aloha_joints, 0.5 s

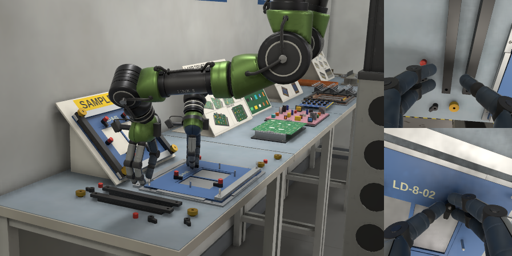R joints -7 4 69 38 -87 67, 428 -109 29, -1 0 -100, 39 -92 0, 4, tips 0 -12 145, 12 8 147, -12 11 146. L joints 12 -8 91 39 -91 77, 398 215 82, 1 0 -100, 1 -100 0, 31, tips 0 24 145, 12 -23 146, -12 -23 146. Torso joints 825. Base. Camera -227 1228 468, 43 -88 -22, -89 -45 3
[0.202, -0.139, 1.587, 0.685, -1.591, 1.343, 0.24, 0.000, 0.024, 0.145, 0.012, -0.023, 0.146, -0.012, -0.023, 0.146, -0.122, 0.064, 1.208, 0.669, -1.515, 1.174, 0.03, 0.000, -0.012, 0.145, 0.012, 0.008, 0.147, -0.012, 0.011, 0.146, 0.825, 0.000, 0.000, 0.000]

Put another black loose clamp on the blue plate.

[0.202, -0.138, 1.586, 0.685, -1.591, 1.344, 0.25, 0.000, 0.025, 0.145, 0.012, -0.024, 0.147, -0.012, -0.024, 0.147, -0.122, 0.073, 1.172, 0.670, -1.493, 1.157, 0.00, 0.000, -0.010, 0.145, 0.012, 0.007, 0.146, -0.012, 0.009, 0.146, 0.825, 0.000, 0.000, 0.000]
